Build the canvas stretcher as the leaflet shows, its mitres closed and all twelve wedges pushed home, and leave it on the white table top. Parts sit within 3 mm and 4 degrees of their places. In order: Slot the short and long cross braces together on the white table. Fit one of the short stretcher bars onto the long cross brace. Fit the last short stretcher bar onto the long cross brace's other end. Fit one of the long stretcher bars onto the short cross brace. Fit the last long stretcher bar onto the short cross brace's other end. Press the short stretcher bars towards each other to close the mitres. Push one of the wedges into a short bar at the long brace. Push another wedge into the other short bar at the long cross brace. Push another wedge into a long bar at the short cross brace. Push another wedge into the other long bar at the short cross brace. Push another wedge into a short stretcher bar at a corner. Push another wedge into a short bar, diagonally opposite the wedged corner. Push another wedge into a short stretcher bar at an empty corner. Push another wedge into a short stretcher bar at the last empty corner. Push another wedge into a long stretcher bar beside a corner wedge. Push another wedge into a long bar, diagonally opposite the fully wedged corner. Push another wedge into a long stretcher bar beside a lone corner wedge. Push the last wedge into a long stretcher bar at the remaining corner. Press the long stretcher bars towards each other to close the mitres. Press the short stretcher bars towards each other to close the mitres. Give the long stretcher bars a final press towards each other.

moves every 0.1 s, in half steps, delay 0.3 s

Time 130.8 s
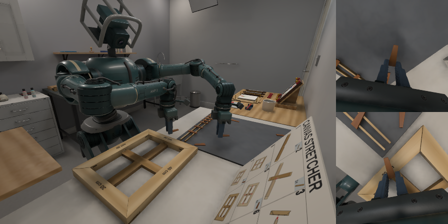C521 R499589412504600506546503411017e448530351 L557590413499600497494497400018e544519487

R466544468499456496500 L393494528484536508500
R480548480499472498500 L392500531483536506500
R490542491 L392506531483536506500
R497530497 L393510528485536506500
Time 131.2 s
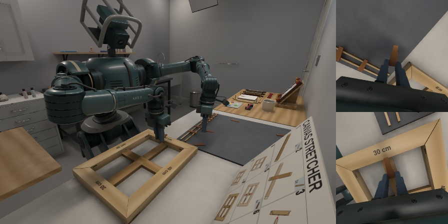C521 R489595403506599508577500436017e436532343 L537587419492599488471486405018e545517499

R502516499 L403522526484532504500e501514519
L419536523486526503500e502514512
R500500500499500498500 L444546517491518504500
L468550510494510502500
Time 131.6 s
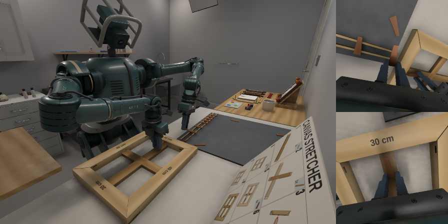C521 R488602402506599509580500441017e434535342 L515589425486597479449475418018e545519506

L486542503
L496528501500502500500
L500514500
hold
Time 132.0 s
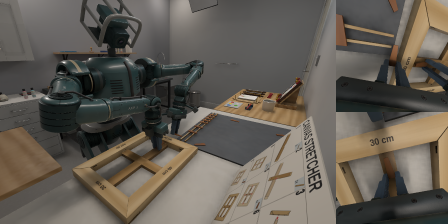C521 R488602402507599508580500441017e434535342 L507598427482595476443470424018e546524506

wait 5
L499500498
hold
hold
hold
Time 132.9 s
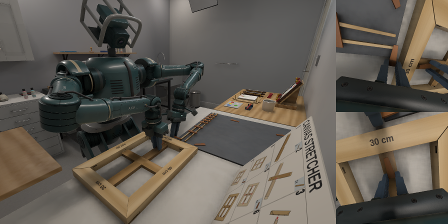C521 R488602402507599508580500441017e434535342 L507600427482595476442470424018e546525506

R501504504497502503500 L499502498
R502506506492506507500 L497504497
R502506506491508510500 L497506497499500498500
R500506506491508510500 L497506497
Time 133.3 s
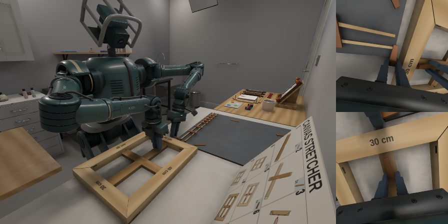C521 R488602402506600508580500440017e435535343 L506600427482595476442470424018e546525505

R502506506492508507500 L497506497
R502506506 L499504496
R504504505498502501500 L499502496
R503502507
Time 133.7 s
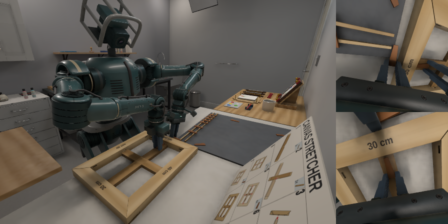C521 R488603403500600501577501436017e441535346 L506601426483596476442470424018e546525504

R505502509 L499500496498500501500
R505502509 L499498496
R505502509 L497498497
R505502509502500499500 L496498495
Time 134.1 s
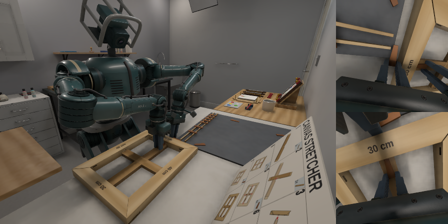C521 R489603404499600500576500435017e443535347 L506602426483596476442470424018e546526503

R505502507
hold
hold
R501502504502500499510
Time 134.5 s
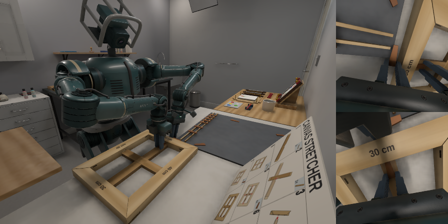C521 R490603405499600500576501435017e444535348 L505602426483596476442471424018e546526503

R501502504502500499505
hold
hold
R499502498500498500500
R490500485500490500500 L497500499
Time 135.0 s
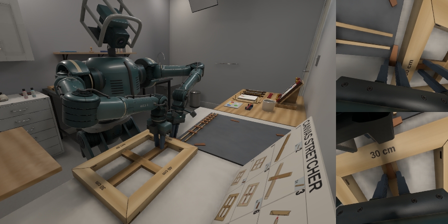C521 R490603406499600500576501435022e444535348 L505602425483595476442470424018e546526503

R480500471500484500500
R481498473500488500500
R488498485
hold
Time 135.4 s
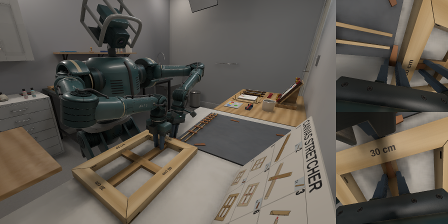C521 R488603403499600500579501439022e441535346 L505602425483595475442470424018e546526503

R499500498
hold
R500500500500500500477
hold
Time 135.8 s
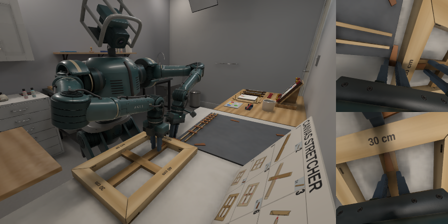C521 R487603401499600500581501441022e439535345 L505602425483595475442470424018e546526503

hold
hold
hold
hold
R501502502
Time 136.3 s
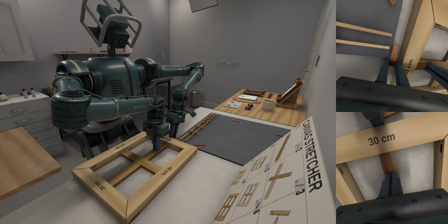C521 R487603401499600500581501441000e439535345 L505602425483595475442470424018e546526503

R504504505
R507504508 L499500498
R509502512 L497500497
R509502514502500499500 L496500495499500503500
R511502517
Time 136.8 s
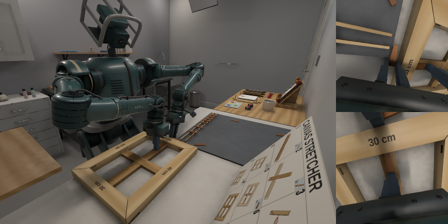C521 R487603401499600500581501441000e440535346 L505602425483595475442470424018e546526503

R513502518
R514502520
R514502520
R514502520
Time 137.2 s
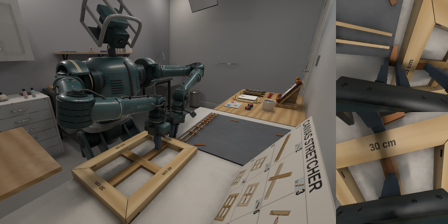C521 R489603403499600499581501441000e442535347 L505602425482595476442470424018e546526503

R512502519 L496498495
R511502517506498498500 L495496491496500501500
hold
R508502514
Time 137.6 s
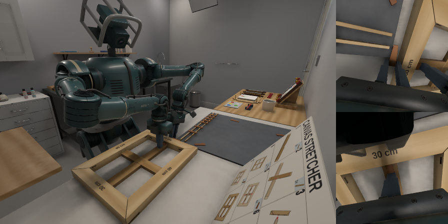C521 R491603406499600499581501441000e445536349 L505602425482595476442470424018e546526503

hold
R508502514505500496500
hold
hold
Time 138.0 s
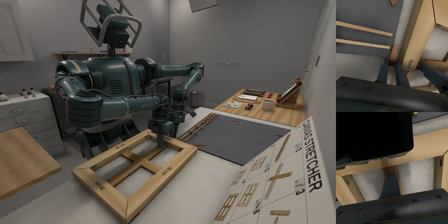C521 R491603407498600500581501441000e446536349 L505602426483596476442470424018e546526503

R506502510 L494498490
R503502507504500499500 L495498491496500501500
R501500502502500499500 L497500493
R497496499 L498500494498500501500
R496480495502500499500 L499500498
R495462493502502499500e490474491 L503496503500500500500
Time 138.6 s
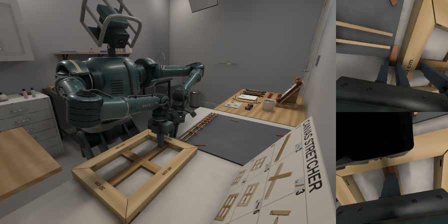C521 R491603407498600499580501441000e446536349 L505602426483595476442470424018e546526503

R495452481504512499500e478468481 L505486507e498486507
R495448465507524497500 L505474507500502500500e498480511
R492456441512540498500 L501458497501508497500
R492472424515554499500 L497452486500514496500
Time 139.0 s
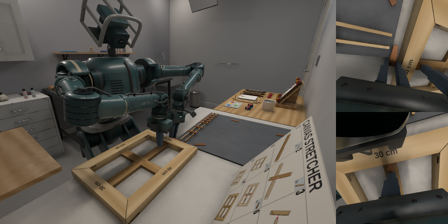C521 R490598406499600500580501440000e443532347 L505601426482595475442470424018e546525504

R491484416518560502500 L492456467498526490500
R492490422518556502500 L487468454498536488500
R494494438513542501500 L488480457499534487500
R497496458509528501500 L490488469499526492500
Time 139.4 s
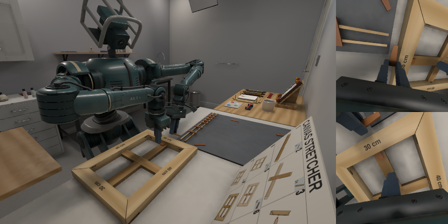C521 R489590393502600509557506418000e428530340 L505593424483596477436471428018e545520502

R498498479504514500500 L495494482498514494500
hold
hold
R501500502500500500500
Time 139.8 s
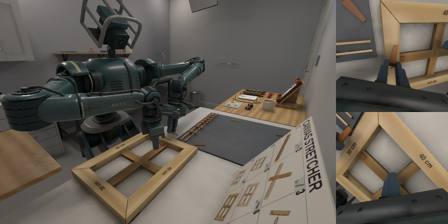C521 R488589381504598517533515407000e419532337 L503589417486597479420476445018e544518493

hold
hold
B500499496
B500497483
B499495466
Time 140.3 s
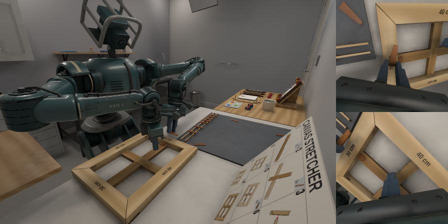C521 R488589381504598517532515406000e419532337 L503589416486597479420477445018e544518493

B499492449
B498490438
B498489432
B498490433
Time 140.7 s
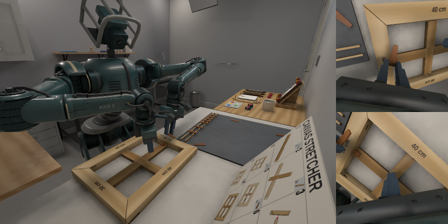C521 R479589375506598517524515404000e407532336 L497589408484597480415476452018e545518481

B499491439
B499493451
B500495468
B500498486
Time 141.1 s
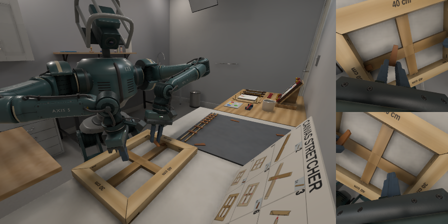C521 R458589363509598515505515401000e379532339 L482589393481597484408477469018e542518455

hold
hold
hold
hold
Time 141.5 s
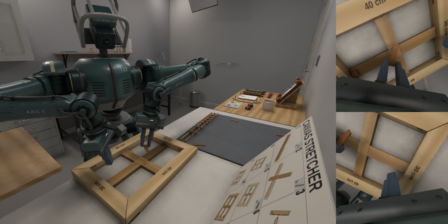C521 R451589360510598515499515401000e371532341 L477589388480597485406477474018e541518447

R495502487504510499500 L495500491499508498500
R487504473508520499500 L486498480498518494500
R475506452515536501500 L474496465496534489500
R468508433520550501500 L464496452495546487500
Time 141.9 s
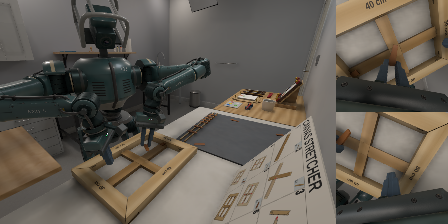C521 R451589360510598515497516401000e370532341 L477589388480597485406477476018e541518447

R464512422522558502500 L459496443494556485500
R464520424523556504500 L456498440494558485500
R471534440519544504500 L456504440496560484500e438500434
R480544458514532503500 L456512440496560484500e435504437
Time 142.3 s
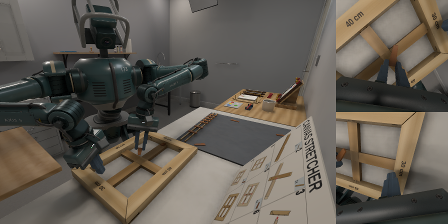C521 R445591347516596523466528410000e361534343 L470588379484598487401485507018e533518435

R490546478507516502500 L461522444497554486500e438512444
R497540493503506501500 L467532453498546488500
R502526499 L478540470499532492500
R500512500 L487544483499520496500
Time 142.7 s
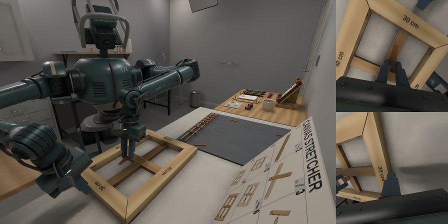C521 R440599338520593529445536425000e358538344 L461590366490599490411496546018e520519422

R500502500 L495538493
L499526498
L500512500
L500504500
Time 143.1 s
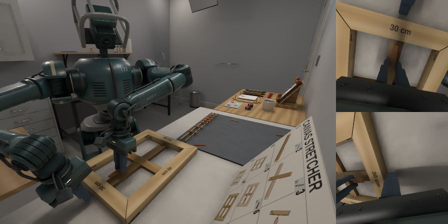C521 R440602338520593529444536425000e358539344 L458599362493599491420500561018e514525417

hold
hold
R501504504 L499502498503502497500
R505506507 L497504497508504493500
R505508507 L495508498510506492500
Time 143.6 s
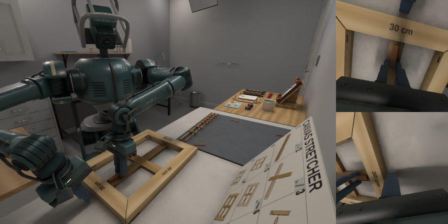C521 R440602338520594529444535425000e358539344 L458600362493599491420500560018e514526417

R505508507 L497508497510506492500
R503506507 L497506497509504495500
R502504506 L497504497507502495500
R501502504 L496502495
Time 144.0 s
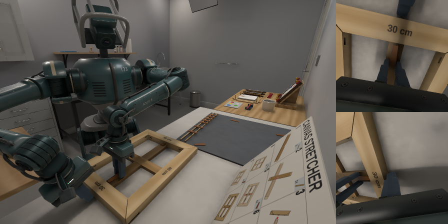C521 R441604339520594529444535425000e359540344 L457601361497600497423500563018e510527414

L496500495
R501500504501500497500 L495500493
L495500491
R501498502 L493498492498500501500
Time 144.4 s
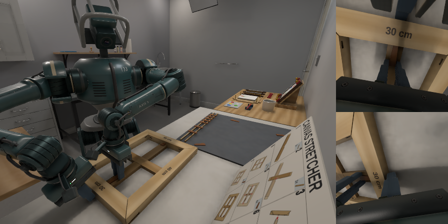C521 R441604340520594529444535425000e359540344 L456602360500600500423500564018e507527413

R503498503 L493498492
hold
hold
hold
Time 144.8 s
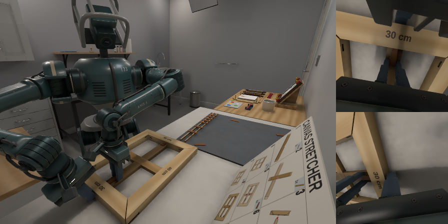C521 R441604340521593529445536425000e358540344 L455602359500600500423500564018e506528412

L497500497498502501510
L497500497498502501505
L500500500
hold
